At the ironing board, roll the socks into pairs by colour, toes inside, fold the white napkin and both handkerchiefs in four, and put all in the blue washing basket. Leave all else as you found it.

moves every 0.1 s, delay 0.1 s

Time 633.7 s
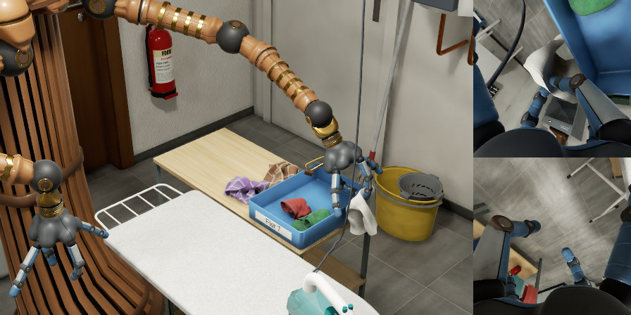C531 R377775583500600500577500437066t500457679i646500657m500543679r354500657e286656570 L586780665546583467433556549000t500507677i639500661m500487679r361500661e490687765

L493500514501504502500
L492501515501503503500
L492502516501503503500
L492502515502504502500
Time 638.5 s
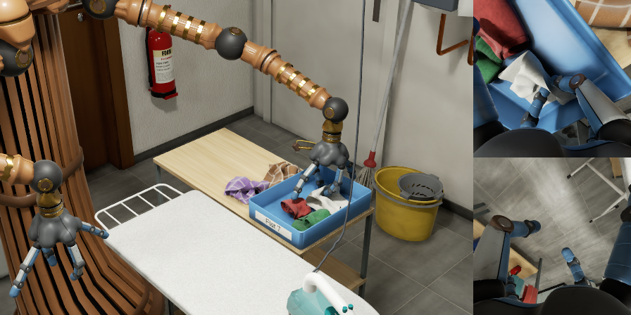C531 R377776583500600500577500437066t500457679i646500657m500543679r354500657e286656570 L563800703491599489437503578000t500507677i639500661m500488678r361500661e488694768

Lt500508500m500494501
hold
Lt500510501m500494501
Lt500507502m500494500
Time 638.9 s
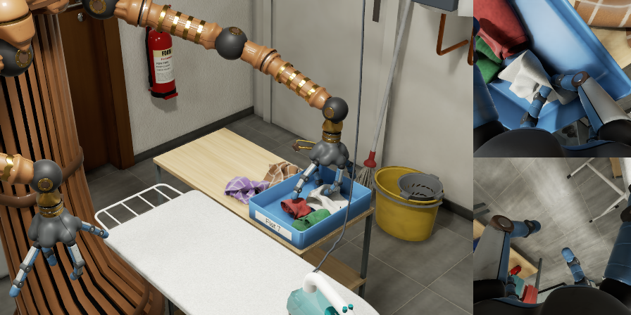C531 R377775583500600500577500437066t500457679i646500657m500543679r354500657e286656570 L564800703491599489437503578011t500514677i639500661m500484679r361500661e488694767

Lm500494500
Lm500494500
Lm500494500
Lm500494500
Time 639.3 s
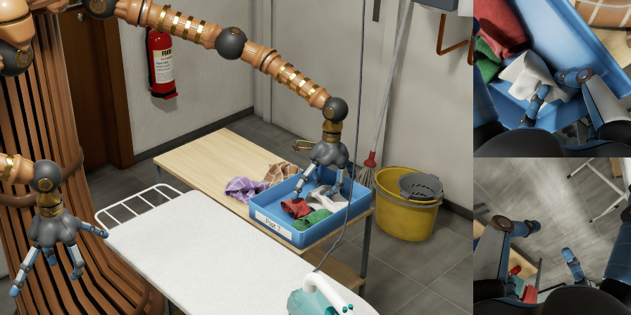C531 R377775583500600500577500436066t500457679i646500657m500543679r354500657e286656570 L564800703491599489437503578023t500519679i639500661m500477679r361500661e488694768

hold
hold
L496496504501500501500
L495492506503500502500
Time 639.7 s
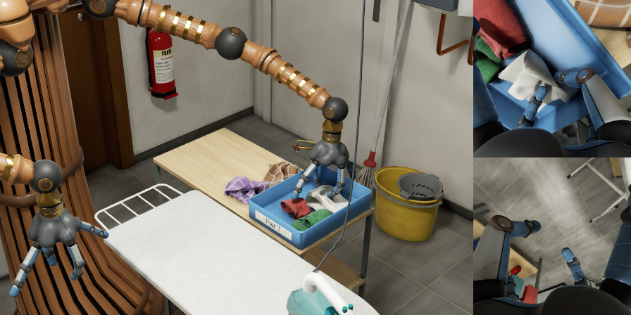C531 R377775583500600500577500437066t500457679i646500657m500543679r354500657e286656570 L563800704491599489437503578028t500520679i639500661m500473679r361500661e489694768

L495486506504501502500
L495481505
L497477504501500499500
L498477503
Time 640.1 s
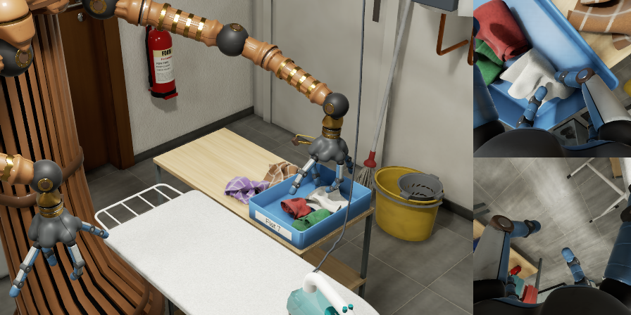C531 R377776583500600500577500437066t500457679i646500657m500543679r354500657e286656570 L562794706489599493438499578028t500520679i639500661m500472679r361500661e490690772

L499481503500500499500e503486506
L499487502500500499500e502490503
L499492502
L498498501
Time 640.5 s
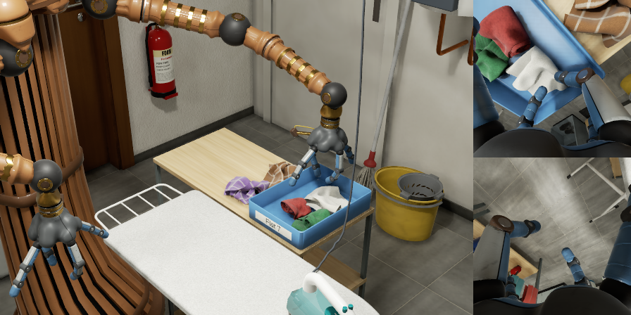C531 R377775583500600500577500437066t500457679i646500657m500543679r354500657e286656570 L562787706492599494438500578028t500520679i639500661m500472679r361500661e492685776

hold
hold
L500496502501500498500
L502491502502499496500
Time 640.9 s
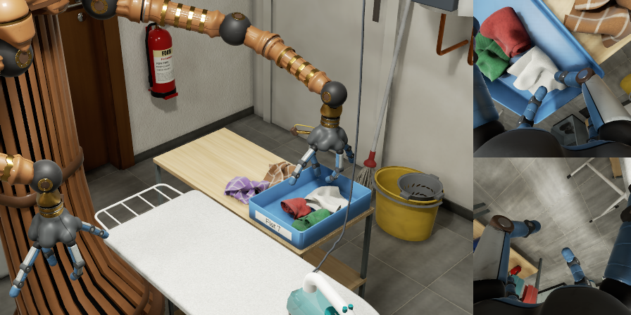C531 R377775583500600500577500437066t500457679i646500657m500543679r354500657e286656570 L562787706492599494438500578028t500520679i639500661m500472679r361500661e492685777

L506485502505499494500
L509480502508499491500
L512477501509499489500
L514477501510498487500
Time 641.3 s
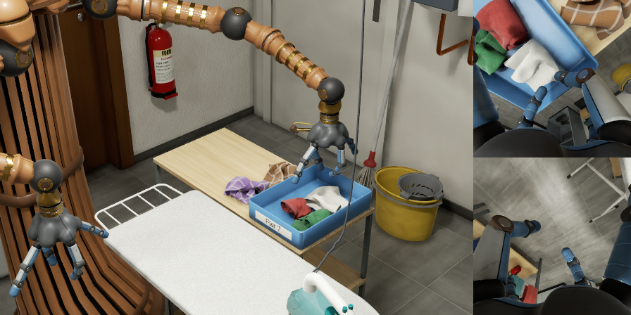C531 R377775583500600500577500437066t500457679i646500657m500543679r354500657e286656570 L566780707503600503437500577028t500520679i639500661m500472679r361500661e493677776

L515480500511498487500e502481477
L517484499512499487500
L520487499512500487500
L522489498512500486500
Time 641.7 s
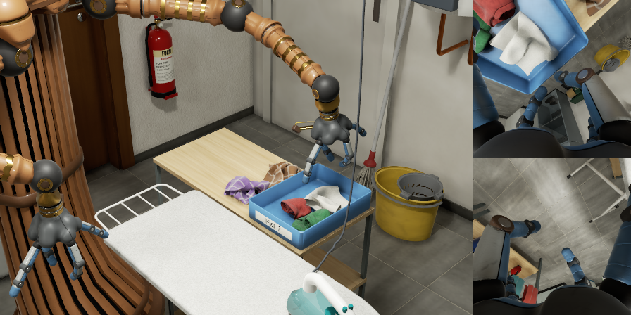C531 R377775583500600500577500436066t500457679i646500657m500543679r354500657e286656570 L574772706523595519435500576028t500520679i639500661m500472679r361500661e493670767

L522491497512500486500
L521493496512500486500
L517496493511500486500
L512499490511500487500
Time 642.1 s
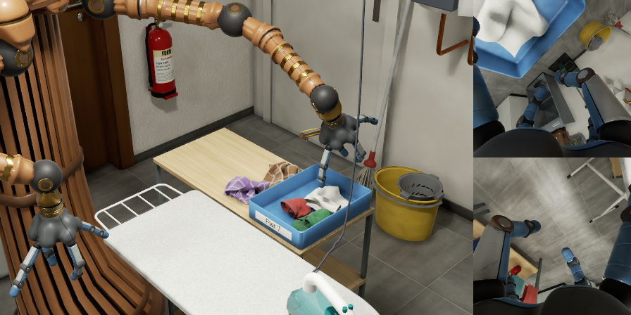C531 R377775583500600500577500437066t500457679i646500657m500543679r354500657e286656570 L585768705541584535435500576028t500520679i639500661m500472679r361500661e490672752

L507501489511500488500
L503502488510500489500
L499503491507501492500
L498502496504501494500
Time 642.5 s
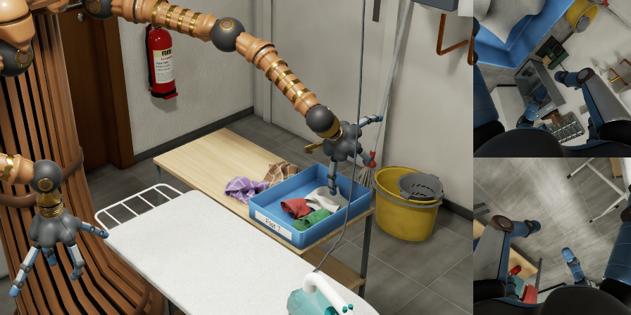C531 R377776583500600500577500436066t500457679i646500657m500543679r354500657e286656570 L589768699554570547435499576028t500520679i639500661m500472679r361500661e484679737

L498501500
L498501501
hold
hold
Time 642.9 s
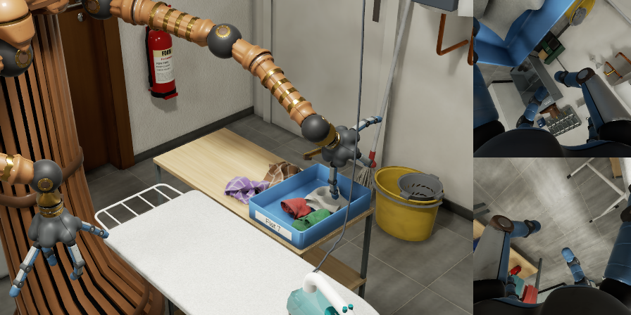C531 R377775583500600500577500437066t500457679i646500657m500543679r354500657e286656570 L589768699557567548435500576028t500520679i639500661m500472679r361500661e483680736

hold
hold
L498499503
hold
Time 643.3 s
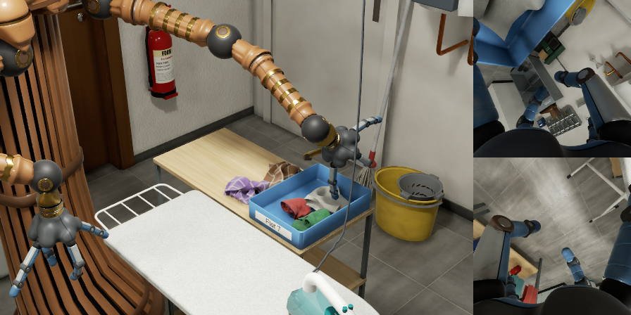C531 R377776583500600500577500436066t500457679i646500657m500543679r354500657e286656570 L589769698557567548435500576028t500520679i639500661m500472679r361500661e484680736

hold
hold
L499500500500501500500
L501500498500503500500
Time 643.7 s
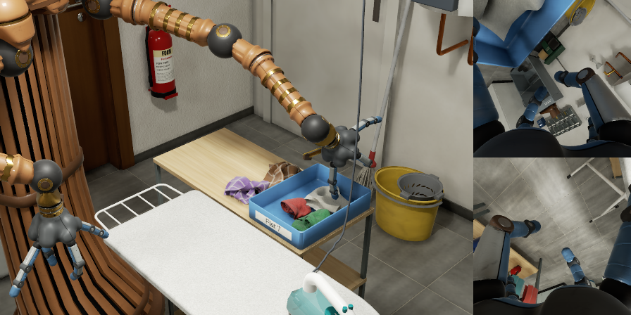C531 R377775583500600500577500437066t500457679i646500657m500543679r354500657e286656570 L589769698557567548436500577028t500520679i639500661m500472679r361500661e483680736

L504501495500507500500
L506502493500509500500
L506504492500511500500
L506505491499513500500
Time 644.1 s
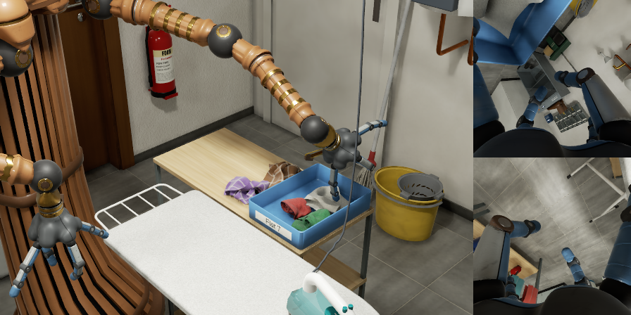C531 R377775583500600500577500437066t500457679i646500657m500543679r354500657e286656570 L592770694562567541446499584028t500520679i639500661m500472679r361500661e484680738

L506506491499514500500
L505508492499514500500
L503509492499514500500
L503509493499512500500
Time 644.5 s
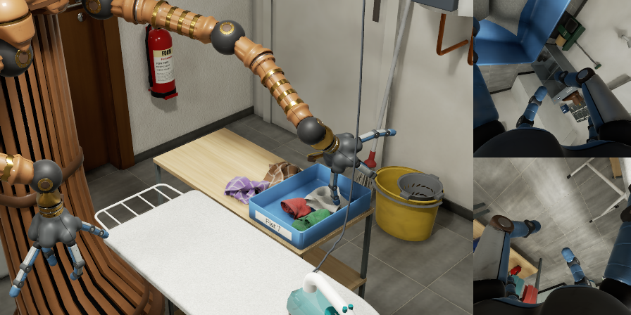C531 R377775583500600500577500437066t500457679i646500657m500543679r354500657e286656570 L595774689569567526465500594028t500520679i639500661m500472679r361500661e487679744

L501511493500510500500
L499513493500508500500
L498512495499506500500
L497510498499504499500
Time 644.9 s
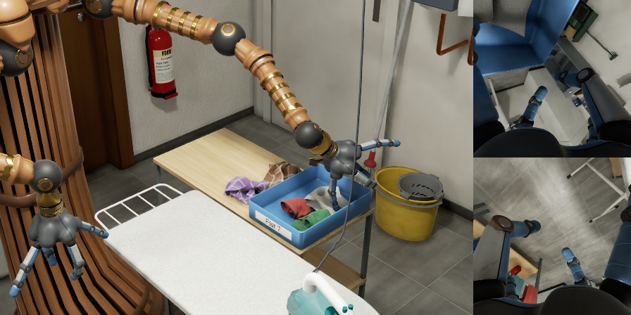C531 R377775583500600500577500436066t500457679i646500657m500543679r354500657e286656570 L595780685572567518477499597028t500520679i639500661m500472679r361500661e486682745

L497507501e497514502
L497504501e496513502
L498502502
hold
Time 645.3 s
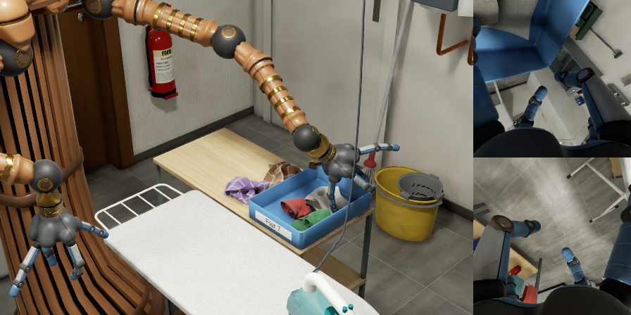C531 R377775583500600500577500437066t500457679i646500657m500543679r354500657e286656570 L594782685572567516478500598028t500520679i638500662m500472679r361500661e486685747

hold
L496501501
L494501501
L491501501
L488501502
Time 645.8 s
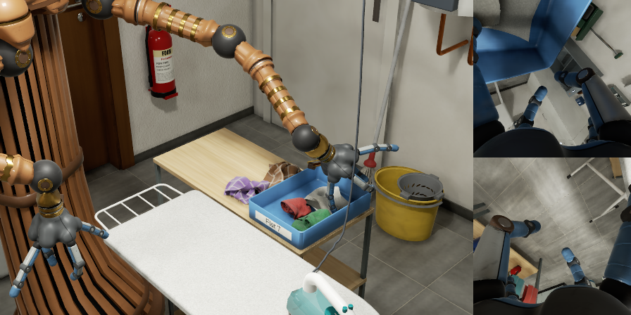C531 R377776583500600500577500437066t500457679i646500657m500543679r354500657e286656570 L593782685572568516478500598028t500520679i637500662m500472679r361500661e487684748

L487501502
L488501501
L490501500
L493501501
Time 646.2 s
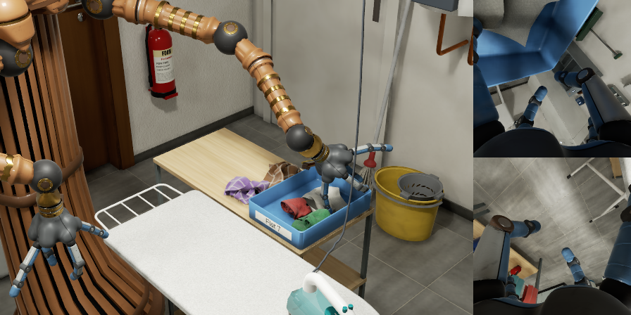C531 R377775583500600500577500437066t500457679i646500657m500543679r354500657e286656570 L588782685572567516478500598028t500520679i636500663m500472679r361500661e488683751

hold
L498501501
hold
hold
L499498502
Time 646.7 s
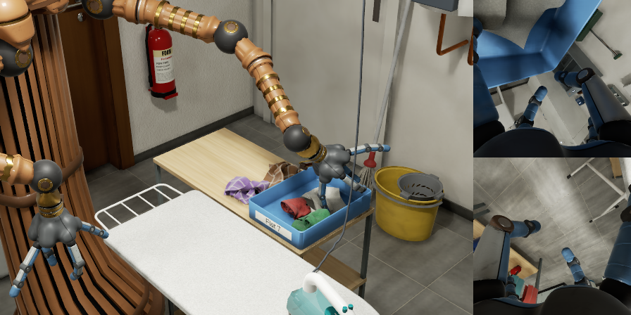C531 R377775583500600500577500437066t500457679i646500657m500543679r354500657e286656570 L587782685572568516478500598028t500520679i637500663m500472679r361500661e488682751

L499494502
L499487502
L499482503
L499480507500500500500e504486505
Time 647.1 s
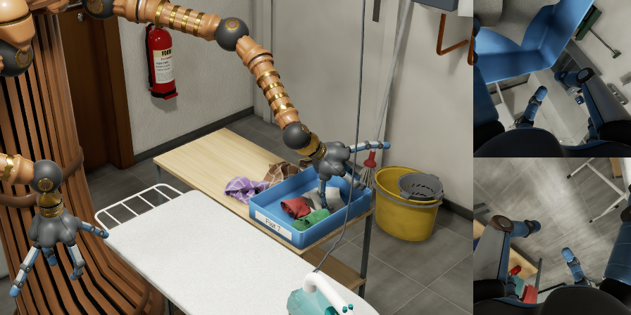C531 R377775583500600500577500437066t500457679i646500657m500543679r354500657e286656570 L587777685573567516478500598028t500520679i639500661m500472679r361500661e490679754

L499480511e504484510
L499481516e505485514
L498483520
L497485525
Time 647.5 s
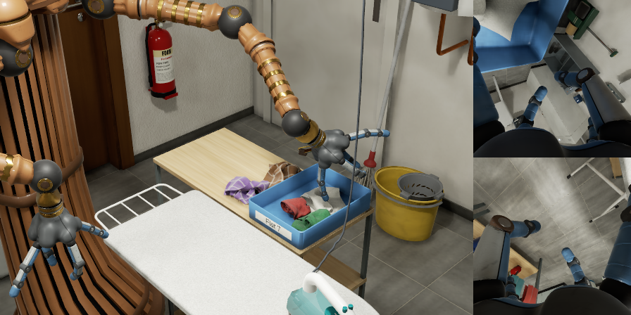C531 R377776583500600500577500436066t500457679i646500657m500543679r354500657e286656570 L587769691573567516478500598028t500520679i639500661m500472679r361500661e493671761

L497487529
L498490530
L497493527e502489520
L497496520e501493513
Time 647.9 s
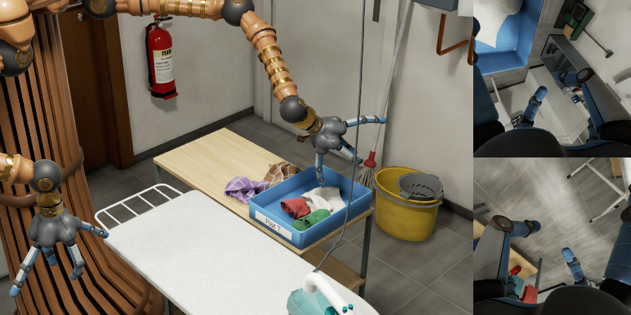C531 R377775583500600500577500437066t500457679i646500657m500543679r354500657e286656570 L586765703573567516478500598028t500520679i639500661m500472679r361500661e494665774

L498498513
L499500507
hold
hold
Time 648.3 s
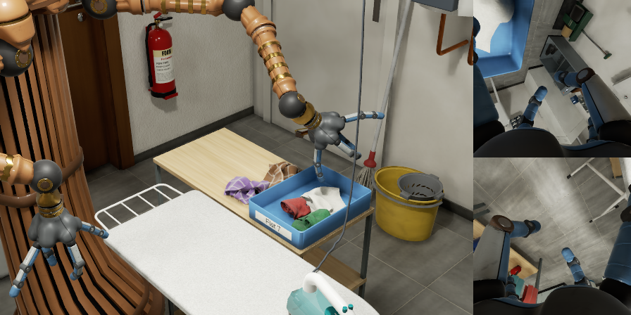C531 R377775583500600500577500436066t500457679i646500657m500543679r354500657e286656570 L586765706572567516478500598028t500520679i639500661m500472679r361500661e495664777

hold
L496498503499499502500
L492497504499498504500
L487496506498497507500
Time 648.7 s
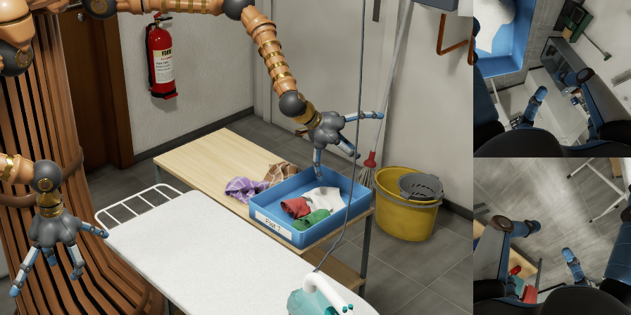C531 R377775583500600500577500437066t500457679i646500657m500543679r354500657e286656570 L584764707570569517477500597028t500520679i639500661m500472679r361500661e495664778

L480496508496495510500
L475495510495493513500e500492512
L470496509494492516500e500493512
L467496509494491517500e500496512
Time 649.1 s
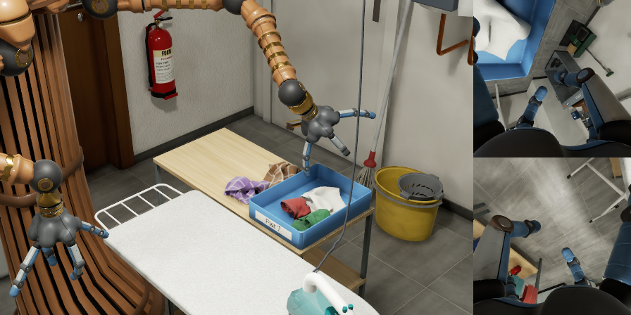C531 R377775583500600500577500436066t500457679i646500657m500543679r354500657e286656570 L573763710554582517468502595028t500520679i639500661m500472679r361500661e495660784

L465498508494491517500
L465498508494491516500
L463500508493491516500
L461502507492491516500e498506518
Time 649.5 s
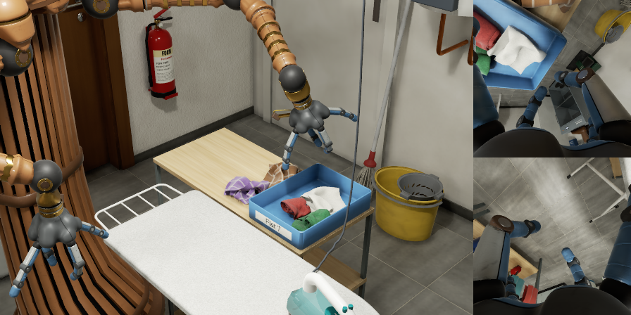C531 R377776583500600500577500436066t500457679i646500657m500543679r354500657e286656570 L556763713531594514455501589028t500520679i639500661m500472679r361500661e494660793

L459504506492491515500e497508520
L457504505492491515500e496513522
L454505506492491514500e495514524
L453504507494492511500e494510524
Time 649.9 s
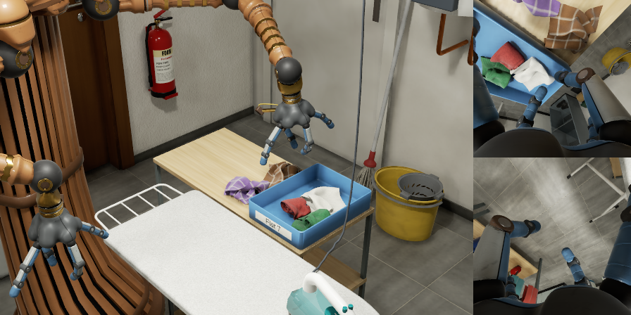C531 R377775583500600500577500437066t500457679i646500657m500543679r354500657e286656570 L537765715509599505443501582028t500520679i639500661m500472679r361500661e492664804

L452505508496494507500e494508522
L454505508497495504500e494505521
L459505508497496504500e495506516
L471503506498497503500e496505512
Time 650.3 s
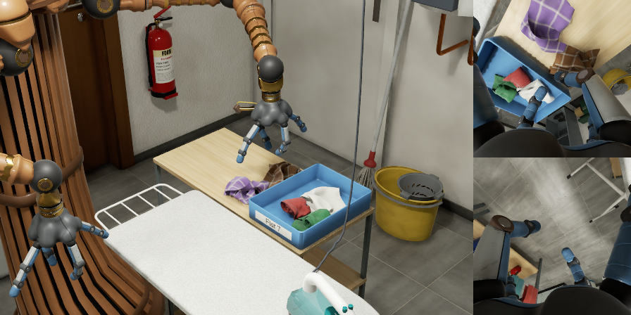C531 R377776583500600500577500436066t500457679i646500657m500543679r354500657e286656570 L517767718502600501437501577028t500520679i639500661m500472679r361500661e490666814

L483502504499498502500e498502506
L491501503e499503502
Le500504499
hold
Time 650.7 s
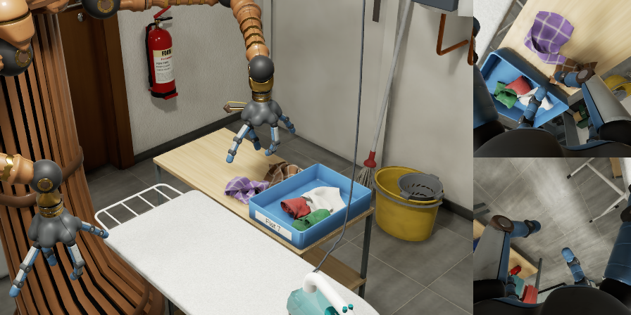C531 R377775583500600500577500436066t500457679i646500657m500543679r354500657e286656570 L512768719501600500435500576028t500520679i639500661m500472679r361500661e489666816

hold
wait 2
L500500501
hold
hold
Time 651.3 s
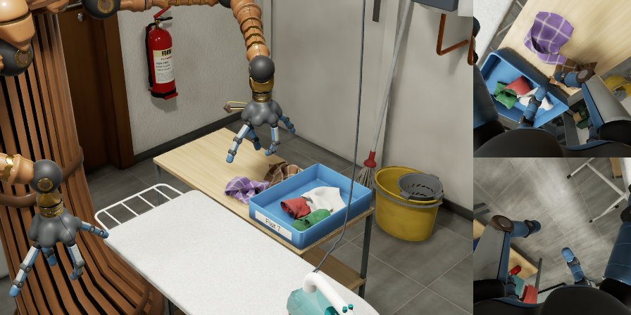C531 R377775583500600500577500437066t500457679i646500657m500543679r354500657e286656570 L513768719500600500435500576028t500520679i639500661m500472679r361500661e489667816

hold
R503499505t500505500m500494500 L500500502
R508498510t500510500m500489500 L500500503500499500500
R515497518t500511500m500488500 L501501505
R521496525t500505500m500495500 L502501506500499500500
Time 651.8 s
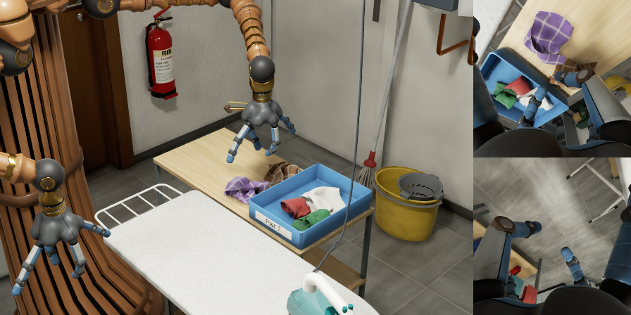C531 R379775586500600500577500436053t500464679i646500657m500536679r354500657e289658568 L513768719500600500435500576028t500520679i639500661m500472679r361500661e489667817

R527496531t500506498i498500502m500490496r502500502 L503502507500499500500
R530497535t500501500i501500500m500498500r499500500 L503502508500498500500
R531497536t500502499i500500501m500496498r500500501e544517485 L502502508
R530497537t500510496i496500503m500486494r505500504e548516487 L502503508500498500500
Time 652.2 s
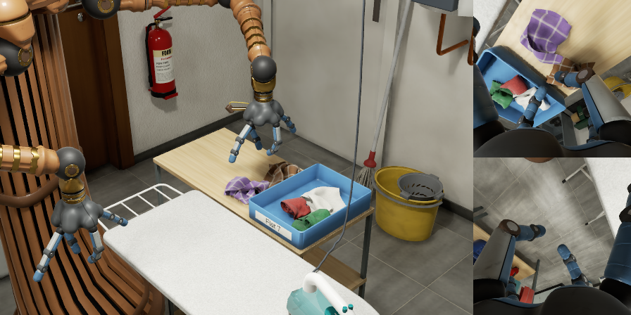C531 R392774599500600500577500436039t500470678i646500658m500529678r354500657e305665562 L514769722500600500433500574028t500520679i639500661m500472679r361500661e488668819

R530497538t500500501i500500499m500500501r501500500 L502503508
R530498538t500501500i501500499m500499500r499500499 L502503507499498500500
R529498537500500499500t500507497i497500503m500490495r503500502 L502503507
R529498537t500500501i501500499m500501501r498500499e553520499 L501503506500498500500
